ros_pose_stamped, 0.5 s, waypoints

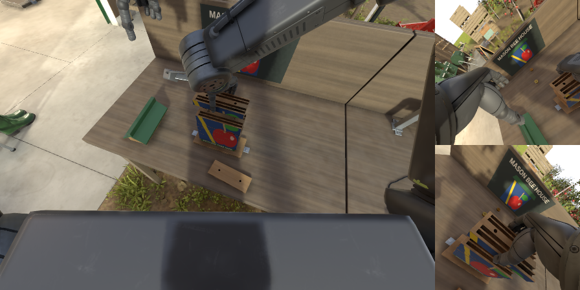R 445 5 230, 0 0 -100, 95 -32 0, 52, tips 13 6 105, 17 70 105, 4 71 105, -11 70 102, -23 70 92. L 484 153 401, 0 0 -100, -93 37 0, 73, tips 13 4 104, 18 -82 106, 4 -82 106, -10 -82 102, -23 -82 88. Base. Camera 118 2 566, 47 0 -88, 1 -100 0
right_pose: {position: {x: 0.4452, y: 0.0053, z: 0.2298}, orientation: {x: -0.812, y: -0.584, z: 0.001, w: 0.000}}
right_gripper: {position: 0.0522}
right_thumb: {thumb_x: 0.0127, thumb_y: 0.0056, thumb_z: 0.1047}
right_index: {index_x: 0.0169, index_y: 0.0703, index_z: 0.1052}
right_middle: {middle_x: 0.0036, middle_y: 0.0705, middle_z: 0.1054}
right_ring: {ring_x: -0.0105, ring_y: 0.0704, ring_z: 0.1021}
right_little: {little_x: -0.0231, little_y: 0.0697, little_z: 0.0915}
left_pose: {position: {x: 0.4841, y: 0.1527, z: 0.4009}, orientation: {x: 0.563, y: -0.827, z: -0.002, w: 0.000}}
left_gripper: {position: 0.0732}
left_thumb: {thumb_x: 0.0129, thumb_y: 0.0038, thumb_z: 0.1045}
left_index: {index_x: 0.0181, index_y: -0.0822, index_z: 0.1057}
left_middle: {middle_x: 0.0036, middle_y: -0.0819, middle_z: 0.1055}
left_ring: {ring_x: -0.0104, ring_y: -0.0822, ring_z: 0.1024}
left_little: {little_x: -0.0230, little_y: -0.0825, little_z: 0.0885}
base: {forward: 0.0000, left: 0.0000, turn_left: 0.000}

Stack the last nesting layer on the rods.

right_pose: {position: {x: 0.4450, y: 0.0043, z: 0.1898}, orientation: {x: -0.811, y: -0.584, z: 0.001, w: 0.000}}
right_gripper: {position: 0.0373}
right_thumb: {thumb_x: 0.0134, thumb_y: 0.0375, thumb_z: 0.0987}
right_index: {index_x: 0.0167, index_y: 0.0542, index_z: 0.1032}
right_middle: {middle_x: 0.0033, middle_y: 0.0611, middle_z: 0.1033}
right_ring: {ring_x: -0.0106, ring_y: 0.0664, ring_z: 0.1023}
right_little: {little_x: -0.0230, little_y: 0.0680, little_z: 0.0918}
left_pose: {position: {x: 0.4841, y: 0.1528, z: 0.4009}, orientation: {x: 0.563, y: -0.827, z: -0.002, w: 0.000}}
left_gripper: {position: 0.0733}
left_thumb: {thumb_x: 0.0129, thumb_y: 0.0045, thumb_z: 0.1044}
left_middle: {middle_x: 0.0036, middle_y: -0.0820, middle_z: 0.1055}
left_little: {little_x: -0.0231, little_y: -0.0825, little_z: 0.0884}
base: {forward: 0.0000, left: 0.0002, turn_left: 0.000}
